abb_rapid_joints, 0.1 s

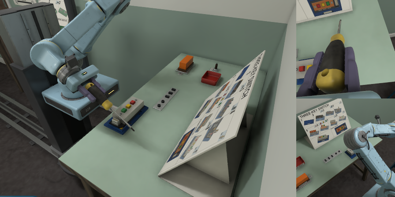R joints -28 45 -98 134 76 102 31, 467 -209 177, 85 -1 -52, 0 -100 1, 32. Torso joints 437. Camera 856 -500 513, -44 67 -61, 84 54 -2
MoveAbsJ [-27.6,44.8,-97.9,133.7,76.0,102.4,31.3], vmax, fine, tool0;
g_MoveTo 32.3;
Set_torso [436.9];

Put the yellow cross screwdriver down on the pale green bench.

MoveAbsJ [-16.6,41.5,-86.0,136.0,82.3,108.8,17.1], vmax, fine, tool0;
g_MoveTo 0.0;
